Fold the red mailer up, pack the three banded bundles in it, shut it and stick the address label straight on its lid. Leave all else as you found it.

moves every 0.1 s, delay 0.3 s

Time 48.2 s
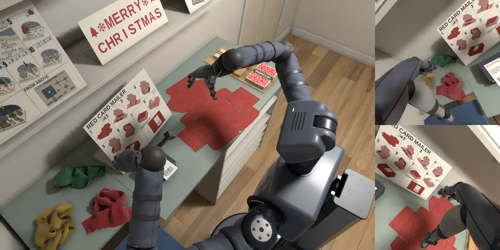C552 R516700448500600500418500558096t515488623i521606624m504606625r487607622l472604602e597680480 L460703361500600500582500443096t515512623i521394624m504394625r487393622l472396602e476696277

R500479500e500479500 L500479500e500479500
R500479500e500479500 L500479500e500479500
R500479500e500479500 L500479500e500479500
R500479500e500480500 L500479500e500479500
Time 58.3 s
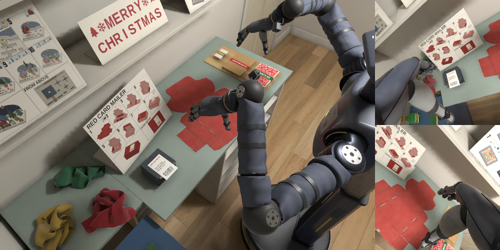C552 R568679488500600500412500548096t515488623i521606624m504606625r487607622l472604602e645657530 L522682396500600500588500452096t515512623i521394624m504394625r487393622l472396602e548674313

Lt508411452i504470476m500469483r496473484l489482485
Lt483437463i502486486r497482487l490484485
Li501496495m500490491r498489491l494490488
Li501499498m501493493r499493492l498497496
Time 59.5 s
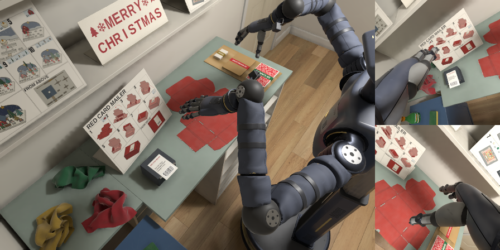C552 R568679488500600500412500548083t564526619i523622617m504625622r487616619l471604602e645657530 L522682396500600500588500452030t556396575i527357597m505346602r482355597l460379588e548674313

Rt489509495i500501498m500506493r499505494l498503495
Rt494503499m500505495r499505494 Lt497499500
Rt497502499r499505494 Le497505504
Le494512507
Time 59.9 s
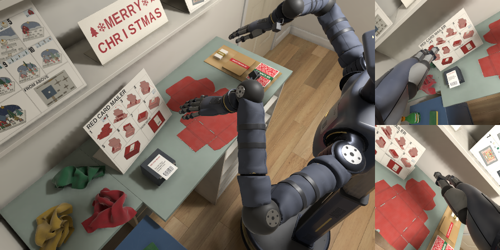C552 R568679488500600500412500548029t560602575i527642598m505650606r483639604l461621588e645657530 L522682396500600500588500452030t557397575i527357597m505346602r482355597l460379588e548674313

Rr500502498 Lt501500500e492516510
Le492516511
Rt501500500 Le492516512
Lt501500500e491518515
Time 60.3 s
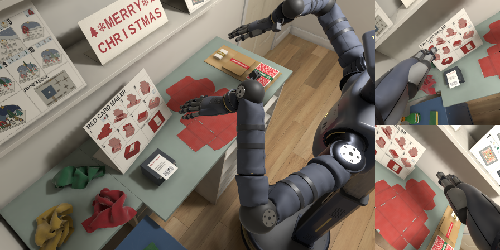C552 R568679488500600500412500548030t556604574i527643597m504654602r482645598l461620589e645658530 L522682396500600500588500452029t554396575i527357596m505346602r482355597l460379588e547676315

Re499501500 Le491519517
Rt497501500 Le492518518
Rt496501500 Lt497499500
hold
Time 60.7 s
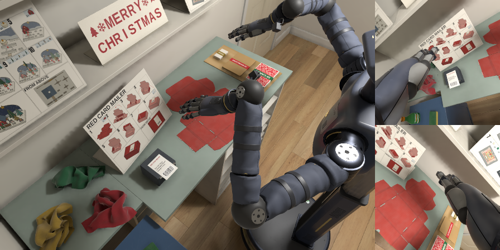C552 R568679488500600500412500548030t557603574i527643597m504654602r482645597l461620589e645657530 L522683396500600500588500452030t556396575i527357596m505346602r482355597l460379588e543683320

Rt500500501
Rt502499500 Lt501500500
hold
Rt501500500
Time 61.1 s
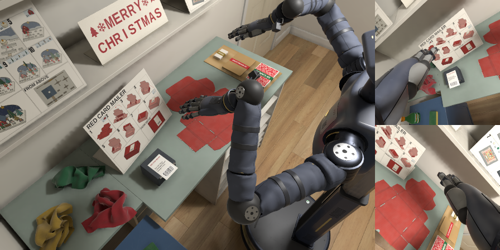C552 R568679488500600500412500548029t554605574i527643597m504654602r482645597l461620589e644658530 L522683396500600500588500452029t554396575i527357596m505346602r482355597l460379588e541688324

R500501499499500500500 Lt501500500
R500503496497500500500
R499506491494499500500
R499510487490499499500t501500500 Lt497499500
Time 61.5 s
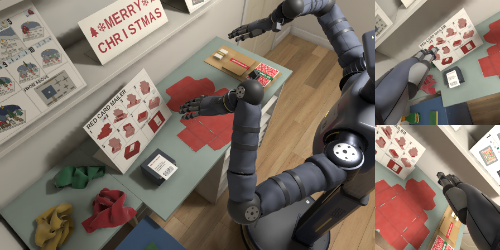C552 R568679488500600500412500548030t556604574i527643597m504654602r482645597l461620589e644658530 L522682396500600500588500452030t556396575i527357596m505346602r482355597l460379588e541688324

R499512483486499498500
R499514478483499498500
R500514474480499498500t497501500 Lt501500500
R502514470476500497500t496501500
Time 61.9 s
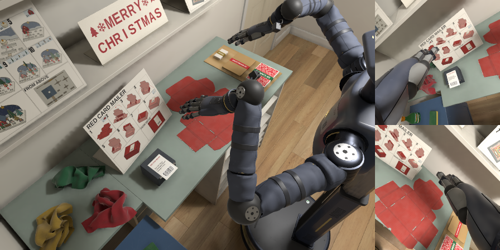C552 R568683483501599488412507547030t557604574i527643597m504654602r482645597l461620588e644660531 L522682396500600500588500452029t556396574i527357596m505346602r482355597l460379588e541688324

R503513466473501495500t497501500
R504510464470502494500t501500500 Lt501500500
R505505463466503492500
R507500463463505490500t501500500
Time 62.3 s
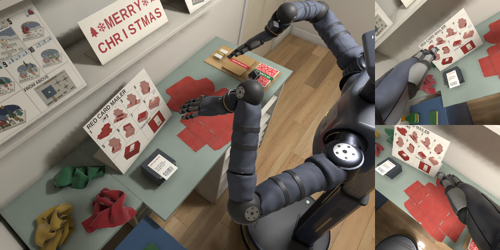C552 R568688470505590458412524541029t554604574i527643597m504654602r482645597l461621588e643667532 L522682396500600500588500452029t556396574i527357596m505346602r482355597l460379588e541688324

R507495465461507487500t501500500l499502497 Lt497499500
R507489469458508484500
R506482475456509481500t499500500
R503477482454510478500t499500500 Lt501500500
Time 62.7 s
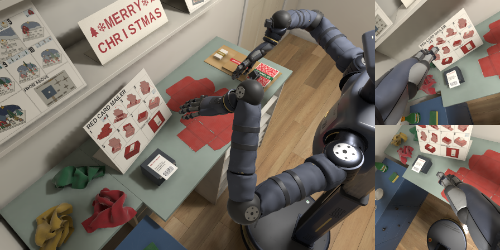C552 R571689452511557418420553526030t556604574i527643597m504654602r482645597l461621588e642678534 L522683396500600500588500452030t557397574i527357596m505346602r482355597l460379588e541688324

R498474492453512475500
R494473503452512471500
R489475514450512469500e515539496 Lt501500500
R484481526449512466500e519540495
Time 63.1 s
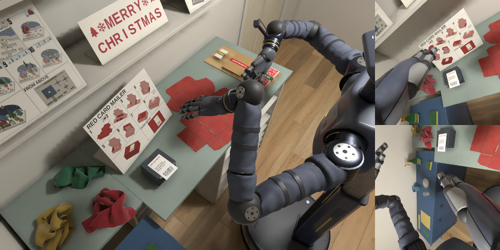C552 R572678441505491400442581490029t555604574i527643597m504654602r482645597l460620588e645692535 L522682396500600500588500452029t555396574i527357596m505346602r482355597l460379588e541688324

R480490538449511463500e522538494
R477500546448511461500e525535493 Lt497499500
R476513552447511460500 Lt496499500
R477528556447510460500 Lt497499500
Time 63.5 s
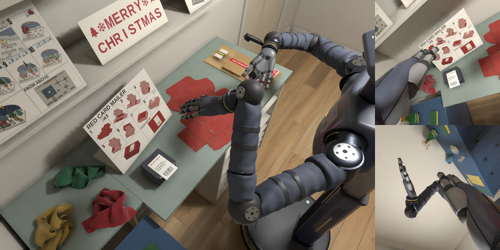C552 R565666451468433433475574437030t555604574i527643597m504654602r482645597l460620588e652707534 L522682396500600500588500452030t557396574i527357596m505346602r482355597l460379588e541688324

R481544558447509459500 Lt501500500
R486558556446510459500
R493570552446511458500
R502581546445512457500 Lt501501500
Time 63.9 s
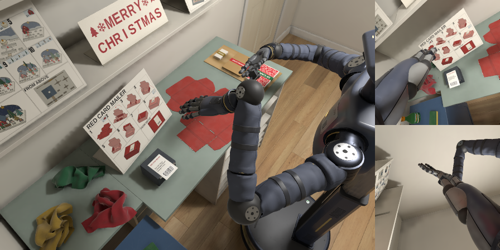C552 R553674476420440497491516402030t555604574i527643597m504654602r482645597l460621588e663721530 L522682396500600500588500452029t553395574i527357596m505346602r482355597l460379587e541688324

R512584537446514458500
R521579526450515461500 Lt501500500
R526567518456516464500
R529553511463517468500e516496499
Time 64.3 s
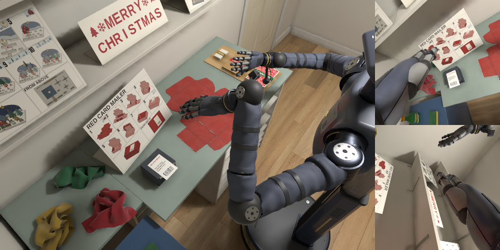C552 R551708499407513534464452420030t555604574i527643597m504654602r482645597l460621588e677729526 L522682396500600500588500452029t555396574i527357596m505346602r482355597l460379587e541688324

R530541507469518471500e511493502 Lt499500500
R531532506473518474500e508492503
R531526504477519476500e506492504
R531520504481519478500e504492505
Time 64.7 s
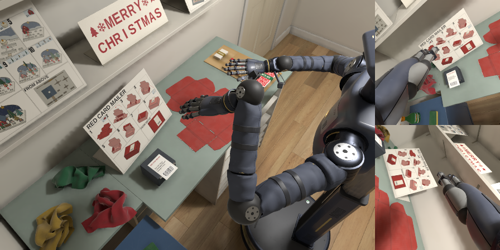C552 R564737505438574524422445469030t555604574i527643597m504654602r482645597l460621588e687731523 L522682396500600500588500452030t556396574i527357596m505346602r482355597l460378587e541688324

R531515503484518480500e503492504
R531512503487518482500e503492504 Ll500500499
R530509503490518483500e502492505
R529507502491517485500 Ll500498498
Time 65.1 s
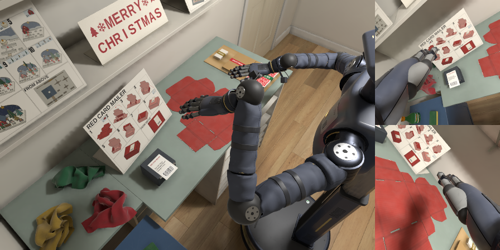C552 R579749507472596508405471509030t555604574i527643597m504654602r482645597l460621588e690727524 L522683396500600500588500452030t555396574i527357596m505346602r482355597l460378587e541688324

R527505502493516486500
R525504502495515487500
R523502502496513489500 Ll500499499
R521501502497511491500 Ll500500499
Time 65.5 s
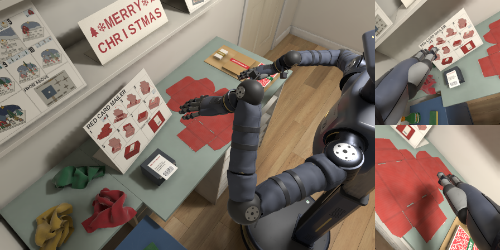C552 R593753507496600496407497537030t555604574i527643597m504654602r482645597l460621588e692724526 L522683396500600500588500452030t555396574i527357596m505346602r482355597l461379588e541688324

R518501501498510492500
R515500501498508493500
R511500501499506494500 Ll499500500
R508500501500505496500 Ll500500499
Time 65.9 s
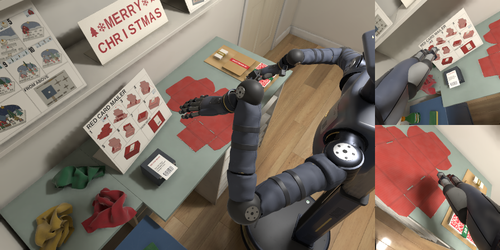C552 R603754508510599490417513554030t555604574i527643597m504654602r482645597l460621588e693722527 L522682396500600500588500452030t555396574i527357596m505346602r482355597l461378586e541688324

R505500500499503498500
hold
R501500500 Ll500500499
Ll499497497
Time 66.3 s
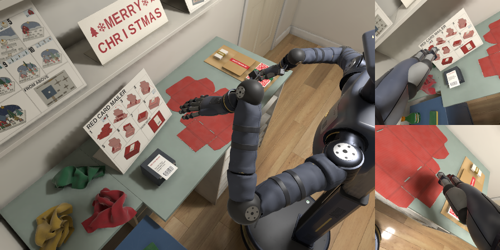C552 R608754508516598487423520561030t555604574i527643597m504654602r482645597l460621588e693721527 L522683396500600500588500452030t555396574i527357596m505346602r482355597l461380588e541688324

Ll499496495
R499500500
R490507511 L497512511499503499500e500500500
R476517525 L493529526498506498500e499501502
R468525533 L489539535498508497500e497505508
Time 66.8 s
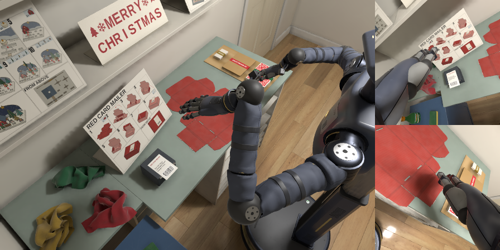C552 R608754508516598487424521561030t555604574i527643597m504654602r482645597l460621587e693721527 L522682396500600500588500452030t555396574i527357596m505346602r482355597l461380589e541688324

R468529534501500500500 L487542538498509497500e494513517
R471532530501500500500l500500499 L489542538498509497500e493516522
R475534526 L490541536498508497500e494518523
R484525518l500502498 L491540534498508498500e495516523
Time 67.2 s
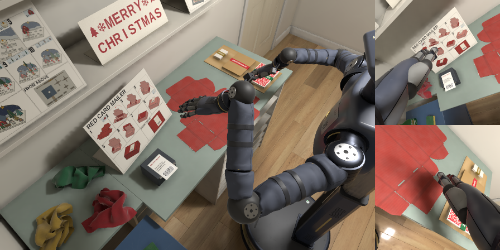C552 R600760516516598486424521561030t555604574i527643597m504654602r482645597l460622587e688725526 L520692404503600497584496446030t555396574i527356596m505346602r482355597l461379588e540689326

R494511507 L492541533498508498500
R499502501 L492542530498507498500
Rl500501499 L493542527499506498500e500522521
Rl500501499 L494543523499506499500e502523518
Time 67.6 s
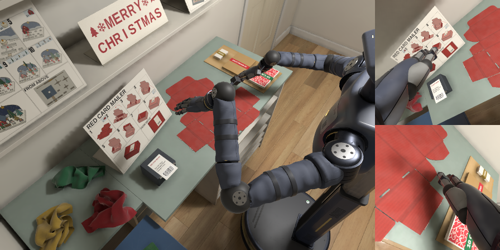C552 R590773527517598487424522561030t555604574i527643597m504654602r482645597l461620589e681731524 L515710420507599493576490436030t555396574i527356596m505346602r482355597l461379588e538696336

L494543520499505499500
L495543518499504499500
L495543517500504499500
L495543517500504499500
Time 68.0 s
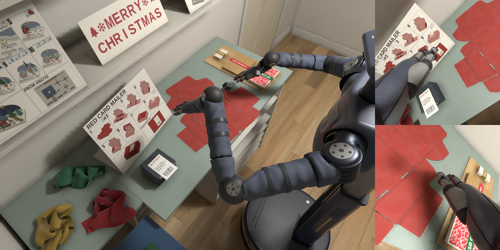C552 R589774528516598487424521561030t555604574i527643597m504654602r482645597l460623585e681732524 L512729432509599489569485429030t555396574i527356596m505346602r482355597l461379588e537704345

L496543517499504499500
L496543517499504499500
L495543517499504499500
L495543517499504499500
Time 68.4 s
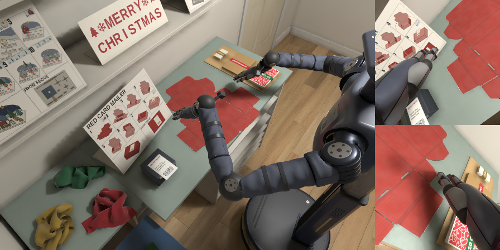C552 R589774528516598487424521561030t555604574i527643597m504654602r482645597l460624585e681732524 L510747439511598487564483425030t555396574i527356596m505346602r482355597l461379588e539712351

L495542517499504499500
L497530511
L499512504
hold
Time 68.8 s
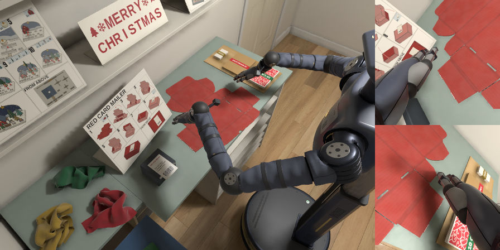C552 R589774528516598487424521561030t555604574i527643597m504654602r482645597l460624585e681732524 L507766447512598484559479422030t555396574i527356596m505346602r482355597l461379588e542719360

hold
hold
R500523500 L500523500e503506500
R501544500 L501544500e508514503
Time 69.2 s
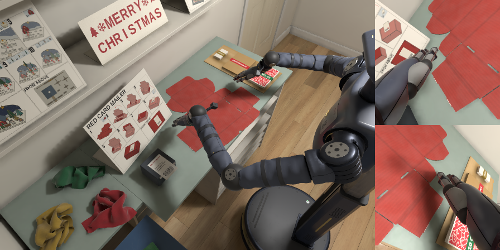C552 R589774528516598487424521561030t555604574i527643597m504654602r482645597l460624585e681732524 L507774450513598483557479421030t555396574i527356596m505346602r482355597l461379588e543722364

R502541499 L502541499500501500500e508514503
R501524499 L502524499
R501515498 L502515498
R504511497 L503511497
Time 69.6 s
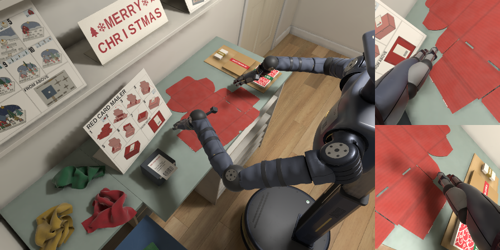C552 R590783528517598487424521561030t555604574i527643596m504654602r482645597l460624585e681734522 L507783449512598483557479421030t555396574i527356596m505346602r482355597l461379588e545725364

R512506491500498500500 L511506490500498500500
R522502484500495500500m500501499 L521502482500497500500
R527501480500494500500 L527501478500497500500m499502502l500501500
R528500479500494500500m500499500 L527500477500496500500
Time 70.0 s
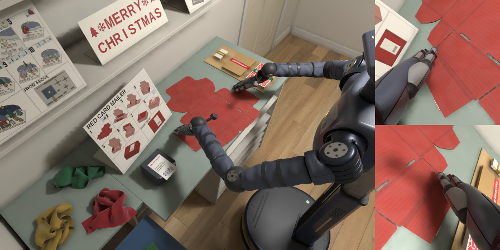C552 R590791527516598487424521561030t555604574i527643596m504654602r482645597l460624585e682737520 L508791449512598483556479420030t555396574i527356596m505346601r482355597l461379588e546728365

R527500479500494500500m500499501 L526500478499496499500m500503503
R525500481500495499500 L526501479499497499500l499496495
R515500489m500498502 L526501479499497499500m500502503
R505500496 L526501478499497499500
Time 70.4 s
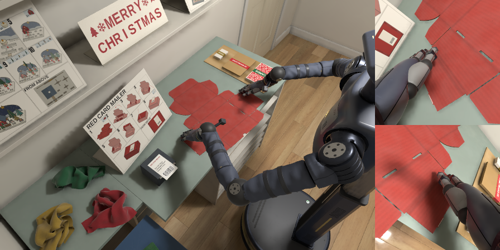C552 R601792519517598489419520555030t555604574i527643596m504655600r482645597l460624585e693733520 L518792441512598485560480423030t555396574i527356596m504346601r482355597l461381590e548731352

Rm500497503 L526501478500497499500e506499477
L524501480500497499500
Rm500498502 L515501488499498499500m500503503
Rm500498503 L505501496
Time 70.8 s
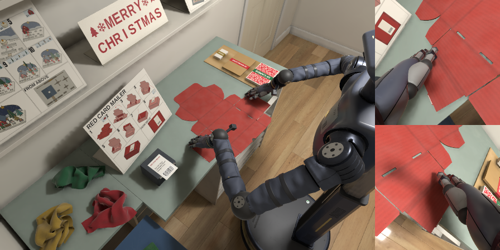C552 R608792514518598490417520551030t555604574i527643596m504654601r482645597l460624585e699729520 L529792431513598485564480426030t555396574i527356596m504345601r482355597l461379588e551732341

Lm501503503
L500501500
R500499502500498500500 L502498500500500500500
R496491511501493503500m501499501 L514485502502504502500
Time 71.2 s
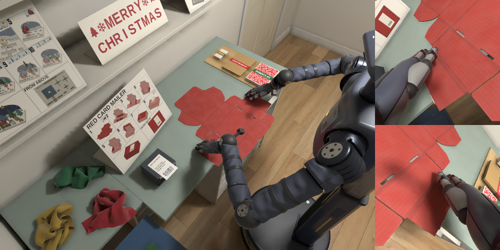C552 R608792514518598490417520551029t555604574i527643596m504653602r482645597l460624585e699729520 L536792426513598485566480428030t555396574i527356596m504346601r482355597l461379588e553732335

R491482521503487507500 L527474505505508504500
R488483526503484509500m500501499 L535480507505508504500m500499499
R486490527502483509500m500501498 L539495506503506502500
R482499527501484510500 L540505507503505501500m500498498
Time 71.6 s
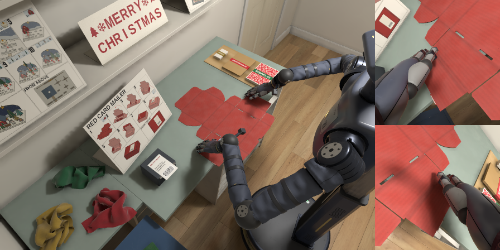C552 R607790516516598492414518547029t555604574i527643596m504652604r482645597l460624585e699727521 L538790426512598486565482426029t555396574i527356596m505348604r482355597l461379588e553732334

R480506527500484510500m500501499 L540508508503505501500
R480509527499484510500 L540507508503506501500l500501500
R480509527500484510500 L540507507502506502500e509513506
R481509527500484510500 L540507506502505502500e510514508
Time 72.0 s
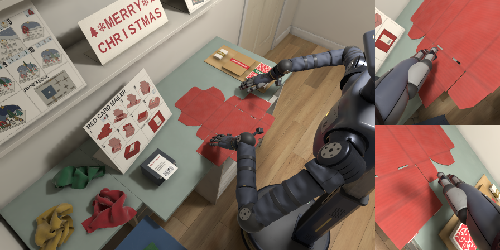C552 R600786527504600498403505525029t555604574i527643596m505653602r482645597l460624585e700719526 L554785429506599492558490419029t555396574i527356596m505347603r482355597l460379588e556735333

R481509527500484510500 L541507506503505501500l499496495e513516508
R480509527501484510500 L540507507503505501500e514517508
R479509527501483511500 L539507507502505502500e515516510
R479509527500483511500 L536508506502505502500e515515509
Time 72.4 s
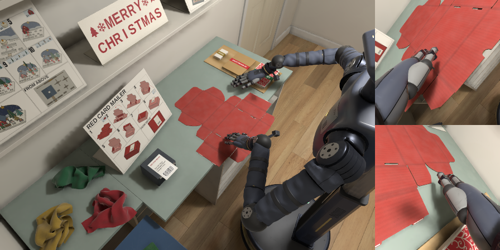C552 R591790539491600496400491501030t555604574i527643596m505654602r482645597l460624585e694721527 L571789432503600495551494414030t555396574i527356596m505346602r482355597l461382591e561741335

R480509524500484510500 L531509506502504501500
R482508514501488507500 L518512504
R484507504501493504500 L507515502
R486506496500497502500 L502516501
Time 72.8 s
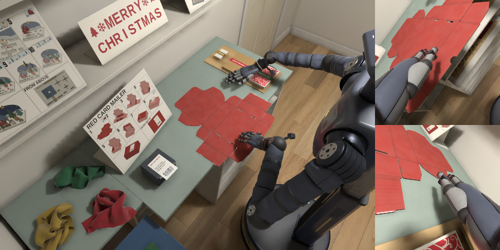C552 R582794551477597492406476477030t555604574i527643596m505654602r482645597l460624585e679732524 L588792435500600499545499411030t555396574i527356596m505346602r482355597l460379588e567748339

R485506490500498501500 L502514501
R478510482500498501500 L501510501
R470513476500498501500 Lm500502502
R468512473500497501500
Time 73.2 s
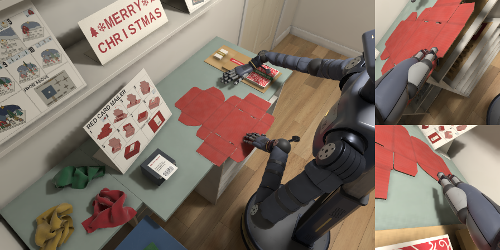C552 R574797554470595488412468466030t555604574i527643596m505654602r482645597l460624585e664735521 L593797437500600500544500410030t555396574i527356596m504345600r482355597l460379588e571751340

R469508474500497501500 Lm501503503
R472505475
R473503477500498500500
R474503477 Lm501503504
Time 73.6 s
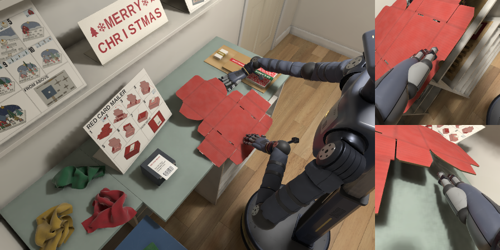C552 R563801544469594487414467462030t555604574i527643596m505654602r482645597l460624585e655739517 L593800437500600500544500410030t555396574i527356596m504345600r482355597l460379588e572752340

R476502479500499500500 L499499500500501500500
R486501487500499500500 L497491501502501501500
R495500496 L494483505504500502500m501503503
L486485513507500503500m501500500
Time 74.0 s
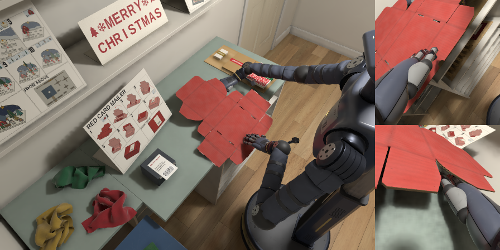C552 R551803534470594486415466460030t555604574i527643596m505654602r482645597l460624585e646740513 L593800437500600500544501410030t555396574i527356596m504346600r482355597l460379588e572752340

L477493520508500504500m500498498e491495504
L469503526509500504500e491495507
R500500500 L467509528509500504500l500501500e495498508
L477515519506500503500e500501506
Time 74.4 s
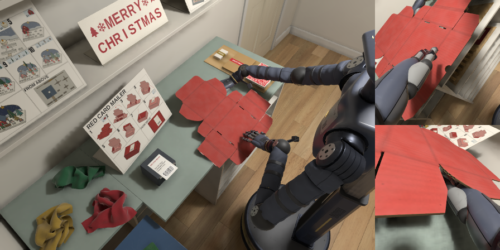C552 R547804530470594485415466459030t555604574i527643596m505654602r482645597l460624585e643740511 L590795440497600507543508410029t555396574i527356596m505349604r482355597l460379588e570751340

L490519508e504504502
L497520502l499496495e506505500
R500498499500499500500 L499520500r500501501e506505501
R495492496500492500500 L499516500r500501502e503503501
